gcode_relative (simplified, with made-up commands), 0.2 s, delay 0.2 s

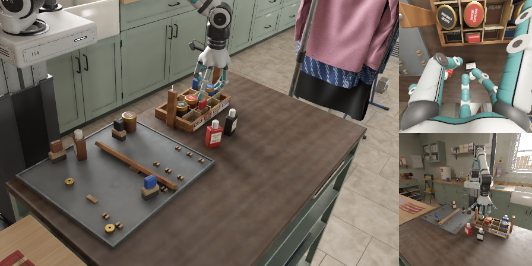R 606 322 1048, -1 0 -100, 84 55 -1, 29, tips 0 -22 147, 113 -37 129, 13 18 147, -13 18 147, -113 -36 129. Base. Camera 1215 -725 1683, -43 70 -57, 82 57 9

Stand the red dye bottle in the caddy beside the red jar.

G91 G1 X26.7 Y-26.3 Z-15.0 A-0.4 B0.3 C-0.9 S28.9
